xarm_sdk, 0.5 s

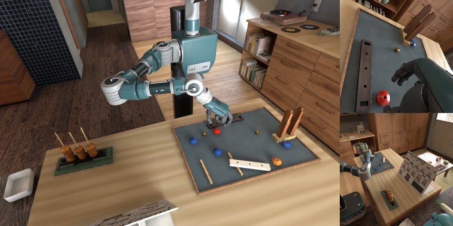R 448 -43 871, 1 1 -100, 50 87 2, 46, tips 15 16 125, 23 77 126, 7 78 126, -10 40 66, -22 39 59. Base. Camera 980 -397 1444, -74 20 -64, 30 95 -6
arm.set_servo_cartesian([447.8, -42.6, 870.8, 179.0, 0.1, 150.2])
arm.set_gripper_position(409)
arm.move_thumb(15.2, 16.4, 124.8)
arm.move_index(23.5, 77.3, 125.9)
arm.move_middle(6.6, 78.0, 125.8)
arm.move_ring(-9.5, 40.0, 65.7)
arm.move_little(-21.7, 39.3, 59.4)
base.move(0.0, 0.0, 0.0)

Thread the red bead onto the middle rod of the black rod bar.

arm.set_servo_cartesian([448.8, -44.1, 826.6, 179.0, 0.1, 150.2])
arm.move_thumb(15.2, 16.5, 124.8)
arm.move_index(23.4, 77.5, 125.8)
arm.move_middle(6.6, 77.5, 125.7)
arm.move_ring(-9.6, 40.4, 65.6)
arm.move_little(-21.5, 39.3, 59.0)
base.move(-0.1, -0.2, 0.0)
